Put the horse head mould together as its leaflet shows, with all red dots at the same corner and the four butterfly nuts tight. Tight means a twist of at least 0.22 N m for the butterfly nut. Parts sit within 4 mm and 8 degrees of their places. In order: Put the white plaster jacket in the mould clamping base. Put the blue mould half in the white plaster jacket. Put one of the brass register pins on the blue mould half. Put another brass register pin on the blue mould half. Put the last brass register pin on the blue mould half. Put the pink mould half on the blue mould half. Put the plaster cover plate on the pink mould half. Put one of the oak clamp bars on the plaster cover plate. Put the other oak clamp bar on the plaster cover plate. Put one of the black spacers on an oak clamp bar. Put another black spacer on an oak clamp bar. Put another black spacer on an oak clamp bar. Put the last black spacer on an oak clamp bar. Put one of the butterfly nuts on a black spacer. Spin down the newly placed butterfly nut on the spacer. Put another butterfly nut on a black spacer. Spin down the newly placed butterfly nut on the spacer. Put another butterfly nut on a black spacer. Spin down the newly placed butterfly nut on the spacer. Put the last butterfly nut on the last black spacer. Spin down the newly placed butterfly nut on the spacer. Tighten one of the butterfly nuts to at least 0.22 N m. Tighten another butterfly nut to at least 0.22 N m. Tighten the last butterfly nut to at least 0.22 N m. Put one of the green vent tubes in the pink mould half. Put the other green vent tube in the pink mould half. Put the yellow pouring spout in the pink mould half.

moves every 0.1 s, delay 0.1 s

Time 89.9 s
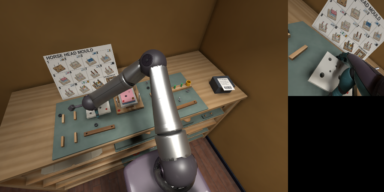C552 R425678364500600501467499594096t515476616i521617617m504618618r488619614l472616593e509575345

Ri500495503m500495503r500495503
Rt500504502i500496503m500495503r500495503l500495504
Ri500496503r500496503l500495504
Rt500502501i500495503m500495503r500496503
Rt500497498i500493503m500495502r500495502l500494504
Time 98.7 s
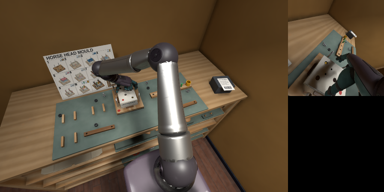C552 R472658387500600500595500530096t515488623i523606624m506607625r489540570l478539567e517567341

R501497499t500505501i500492501m500493500r500500497l501500496
R501489499t500512501i500486501m500487500r500500498e503498499
R500479497500498500500t500513501i500486500e505492495
R492472484500489501500t500513500i500489500m500487500l500500499e507482487
R483471469500477501500t500513500i500488500m500488500e507473480
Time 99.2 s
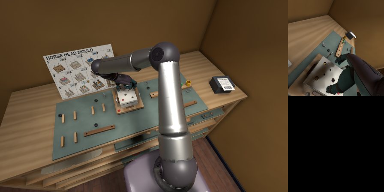C552 R472654387500600500595500532078t515500624i523591625m506594625r490540566l479539560e518566340

R475478454500466500500t500513500i500487500m500488500e507470476
R471486447500459500500t500514500i500488500m500488500e506472476
R469493443500456500500t500512500i500489500m500488500e505476478
R468495442500456500500t500509500i500495500m500490500e505479480
R468496442500456500500t500502500i500496500m500495500e504482482
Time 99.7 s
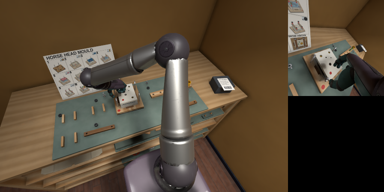C552 R461647368500600500566500575041t515519624i523573625m506575625r490540566l479539560e521554331

R468496442500456500500t500502500m500498500e504485483
R468496442500455500500i500498500m500499500e505487485
R468497442500455501500t500508499i500495499m500496499r500501498l500500498e504491489
R469505443499456501500t500502500i500499500m500499500r500501500l500500499e500497496
R471517446499459500500i500501500r500500501e492504505
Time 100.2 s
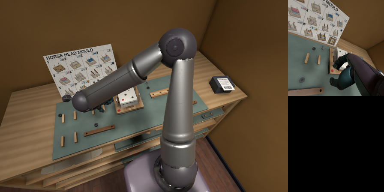C552 R447646343500600501507499600030t515524624i523569625m506570625r490540565l478539559e522548325

R478537458499469500500m500502501r500500501l501500501e480517516
R486553472500479501500t500498500e470528525
R494560486e467534528
R498556494e469534526
R501544498
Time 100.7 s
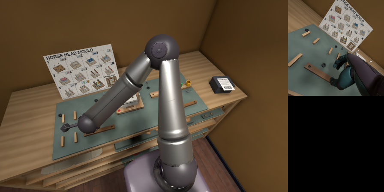C552 R439664330500600500471500596034t515522624i523571625m506571625r490541566l479539559e514555331

R502532499
R502518499500500500500
R501508499
hold
hold
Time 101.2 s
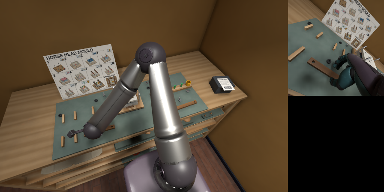C552 R439675329500600500470500595034t515522624i523571625m506571625r490541566l479539559e506564336

hold
R501502500
R502506500
R502509500
R501510499
R501511499
R501512499
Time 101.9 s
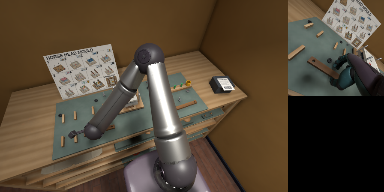C552 R439678329500600500470500596034t515522624i523571625m506571625r490541566l479539559e505565337

R501509499
hold
hold
hold
Rt500505500i500496500m500495500
hold
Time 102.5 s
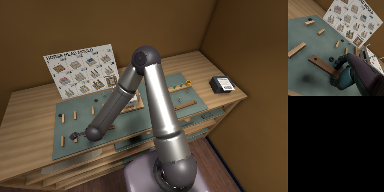C552 R439681329500600500470500596034t515522624i523571625m506571625r490541566l479539559e503568338

Ri500496500m500494500
Rt500504500i500496500m500494500
Rt500503500i500496500m500494500
Rt500503500i500496500
Rt500504500i500495500m500494499
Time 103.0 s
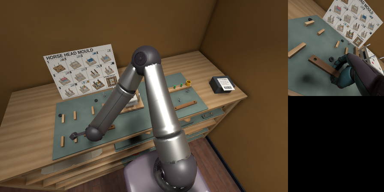C552 R439681329500600500470500596021t515528624i523565625m506565626r490541566l479539559e503568338

Rt500499500i500495500m500499499
Rt500504499i500499499m500497498
Rt501511497i499497498m499495498r500500497l500500498
Rt502518494i499494497m499492497
Ri499493498r500500497l501500497
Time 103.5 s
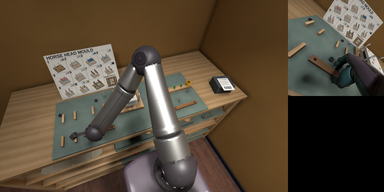C552 R439681329500600500470500596019t515529624i523563625m506562625r490541566l479539559e503568338

R501498500m500492497r500500497l501501497
R502493501t501515496i499492498r500500497
R503486502r500500497l500500498
R509479509r500500497l500500498
R517474517e533478493
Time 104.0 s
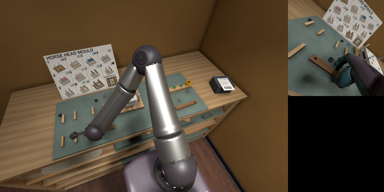C552 R439678330500600500470500596017t516530624i523562625m506562625r490540560l479540555e506565337

R527469528t501516495r500501497l500501498e548473489
R534466536
R539463541
R541462543r499501498l500501499
R542462545e557470464
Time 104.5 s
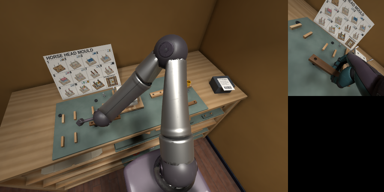C552 R449667341500600500470500596017t516530624i523562625m506562625r490541557l479540552e523555332

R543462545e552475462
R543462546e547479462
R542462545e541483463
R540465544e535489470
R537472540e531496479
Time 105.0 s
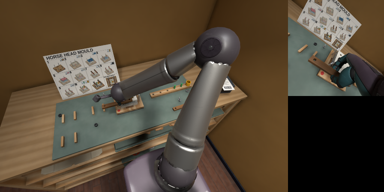C552 R467651360500600500470500596017t516530624i523562625m506562625r490542556l478541551e544544316

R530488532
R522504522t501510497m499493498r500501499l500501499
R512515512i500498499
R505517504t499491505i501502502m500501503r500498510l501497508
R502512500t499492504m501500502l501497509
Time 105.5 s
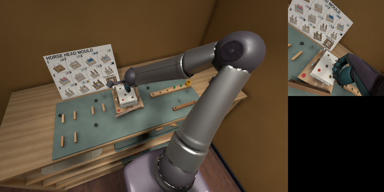C552 R478647373500600500470500595000t516544620i522555623m506553623r490543556l478542551e553544313

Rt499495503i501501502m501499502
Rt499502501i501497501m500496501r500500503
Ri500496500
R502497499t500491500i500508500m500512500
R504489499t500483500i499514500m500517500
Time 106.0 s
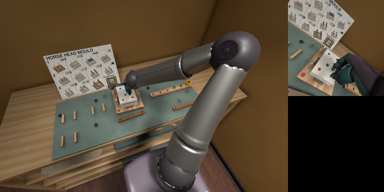C552 R479650374500600500470500596000t515539624i524555626m506551626r490540566l479539560e553545315

R513485499i500514500m500516499
R532489499500499500500i500509500m500510500
R553499499m500505500e528495470
R567508499e534500469
R573513499500498500500i500501500e537504470
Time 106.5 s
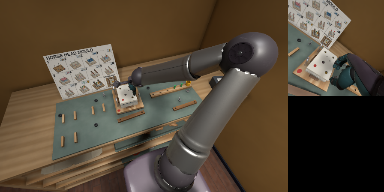C552 R490647374500600500470500595033t515523624i524571625m506571625r490540566l479539560e560543304

R574516499e538508471
R574516499500498500500e541512472
R574516498e545518473
R574516498500499500500e550526472
R574516498500499500500e555535469
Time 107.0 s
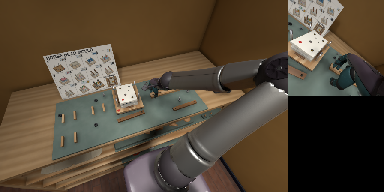C552 R518653374500600500468500595034t515522624i524571625m506571625r490540566l479539560e574546295

R574517499500498500500
R574516499
R574517499500498500500e551555462
R573518498e545558462
R568522498500498499500e537557467
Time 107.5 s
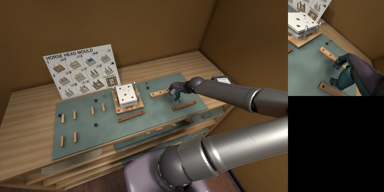C552 R549660374499600500466500594034t515522624i524571625m506571625r490540566l479539560e597564281

R556527498
R539531499
R521530500
R508525500
R501515500
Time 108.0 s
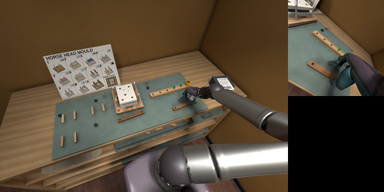C552 R571672374500600500464500593034t515522624i524571625m506571625r490540566l479539560e608584273

hold
hold
hold
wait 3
R497499499
hold
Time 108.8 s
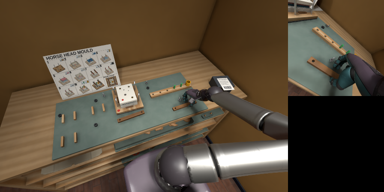C552 R572675374500600500464500593034t515522624i524571625m506571625r490540566l479539560e608585273

hold
hold
hold
R499503500
R499506501
R499509501
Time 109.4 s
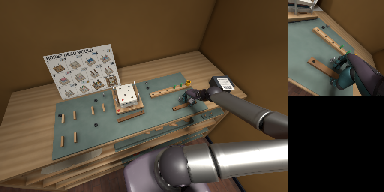C552 R571676374500600500464500593034t515522624i524571625m506571625r490540566l479539560e608584274

R499510500
R499511499
R499512499e504510501
R499509499e504511500
Re503508499
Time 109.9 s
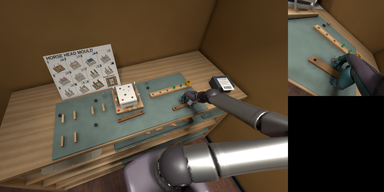C552 R571681374500600500464500593034t515522624i524571625m506571625r490540566l479539560e609587276

Re500501500
Re500499500
Re500499500
Re500499500
hold
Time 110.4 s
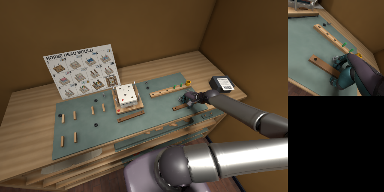C552 R571681374500600500464500593034t515522624i524571625m506571625r490540566l479539560e609588276

hold
Rt500505500i500495500m500495500
hold
Rt500505500i500494500m500495500
Rt500504500i500494500m500495500
Rt500504500i500494500m500495500
Rt500504500i500493500m500495500
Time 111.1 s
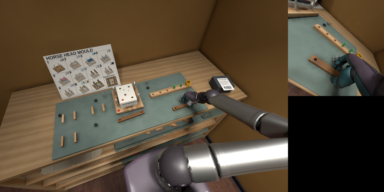C552 R571681374500600500464500593021t515529624i524566626m506564626r490540566l479539560e609587276

Rt500499500i500492499m500500499
Ri500492499m500500499
Rt500506499i499496499m500497499
R500501499500499500500t501514496i498495498m500493498r500501498l500500498
Rt502521494i498492497m500491497r500500497l501500497
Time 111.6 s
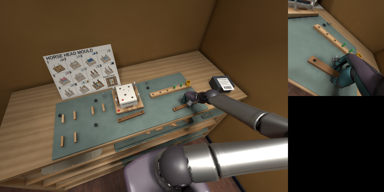C552 R571681374500600500464500593018t515529625i524562626m506562625r490540566l479539559e609588275

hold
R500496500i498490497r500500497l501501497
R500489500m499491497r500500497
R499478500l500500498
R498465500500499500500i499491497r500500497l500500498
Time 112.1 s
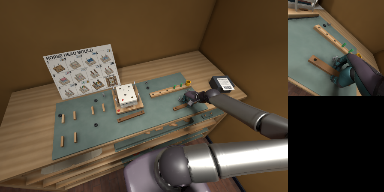C552 R571679374500600500463500593017t515530624i524562626m506562625r490540561l479540555e609588275

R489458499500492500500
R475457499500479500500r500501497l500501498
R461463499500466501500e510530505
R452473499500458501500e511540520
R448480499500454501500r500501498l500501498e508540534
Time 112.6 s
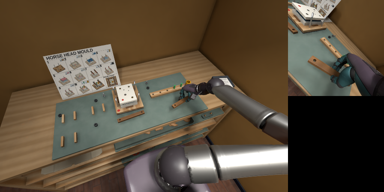C552 R563663374500600500441500581017t515530624i524561626m506562625r490541558l478541553e610588272

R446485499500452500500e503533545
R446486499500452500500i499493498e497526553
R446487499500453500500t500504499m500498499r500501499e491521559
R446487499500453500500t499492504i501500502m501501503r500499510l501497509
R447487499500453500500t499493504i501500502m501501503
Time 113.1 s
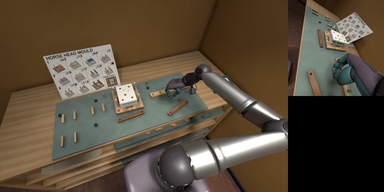C552 R538656373500600500402500518000t516544621i523554624m506554623r490541558l478541552e609603295

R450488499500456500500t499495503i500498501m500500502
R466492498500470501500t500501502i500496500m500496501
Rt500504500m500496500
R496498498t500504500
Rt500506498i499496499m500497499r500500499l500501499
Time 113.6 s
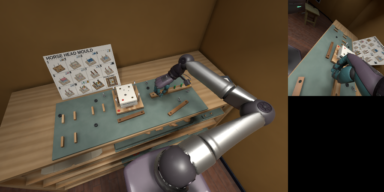C552 R525653373499600500402500478000t515540625i524551626m506551625r490541566l479539560e603604310

Rt501512496i498494498m499495497r500500497l500500498
R500499499t501515494i498492497m499493496r500500498l501500498
R504498498500504500500t501507497i499499499m500499498
R509497497500510500500t500492500i501510501m500511500r500500501l500500501
R520504496500521500500t500481501i501520501m500518501r500500502
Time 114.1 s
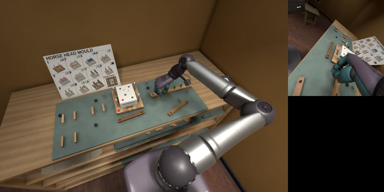C552 R526653373499600500402499480000t515543623i524551625m506551624r490541564l479539558e603604310

R530513494500532500500t500479501i500518500m500514500
R539523492500540500500t500485501i499513500m500512501e521496441
R543528492500545500500i499505499e518493437
R545530492500547500500e513490438
R545530492500547500500m500502500e507482443
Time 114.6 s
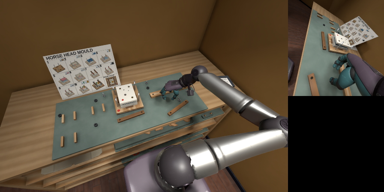C552 R540660371500600500405500531033t515522625i523571626m506570625r490541566l479539559e610602292

R541528492500543500500e502479453
R535526493501537499500e497475467
R525523495501527499500
R516521497500518499500
R508514499500509500500
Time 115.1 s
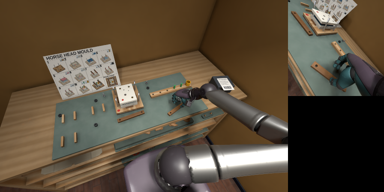C552 R556673368500600500437500578034t515522625i523571625m506571625r490541566l479539559e611592274

hold
hold
hold
R499503499
R500506499
R500509499
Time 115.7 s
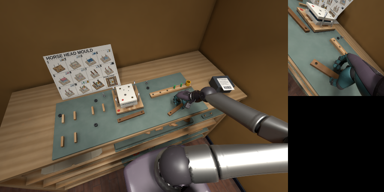C552 R557676368500600500439500579034t515522625i523571625m506571625r490541566l479539559e611592274

R500510500
R499512500
R499512500
R499510499
hold
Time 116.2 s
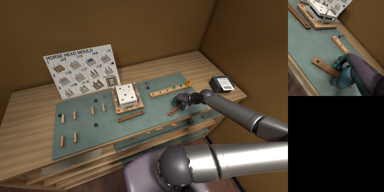C552 R557680368500600500439500579034t515522625i523571625m506571625r490541566l479539559e611594275

hold
hold
Rt500506500i500496500m500495500
hold
Rt500506500i500496500m500495500
Rt500508499i500496500m500495500
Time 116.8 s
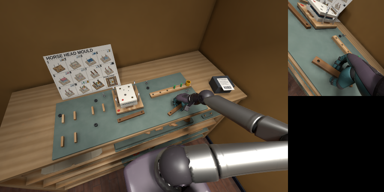C552 R557681368500600500439500579029t515523625i523567625m506567625r490541566l479539559e611594276

Rt500508499i500496500m500495500
Rt500508499i500496500m500495500
Rt500506500i500496500m500495500
Rt500504500i500496500m500499500
Rt500501499i500495500
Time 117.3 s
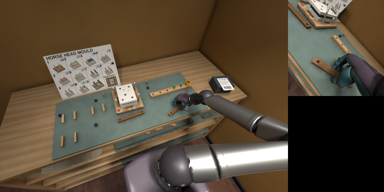C552 R557681368500600500439500579020t515527625i524562625m506562626r490541566l479539559e611594276

Rt501509497i500498499m500496498
Rt501516495i499496498m500493497r500500497l501501498
Rt502522494i499494497m499491496
R499496500t502520494i499493497l501500497
R499489500r500500497l500500498
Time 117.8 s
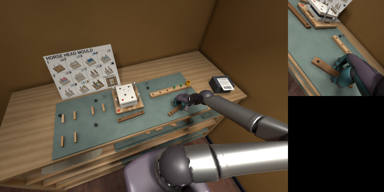C552 R557681368500600500439500579017t515529624i524562625m506561625r490541563l479540557e611594276

R499477500i499492498l500500498e498491493
R500464500r500500497l500500498e497487488
R496451499500497500500e496486488
R490439500500492500500r500500497l500501498e497488490
R479441501500481500500e500500503
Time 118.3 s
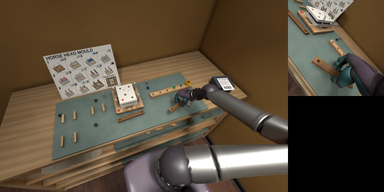C552 R556665368500600500437500577017t515530624i524562625m506561625r490540560l479540554e610589272

R467454501500468500500t501518495i498491497r500501497l500501498e503515522
R456472502500458500500e504526542
R450484503500452500500e501530556
R449490503500451500500r499501499l500501499e495527564
R449493503500451500500e488523568
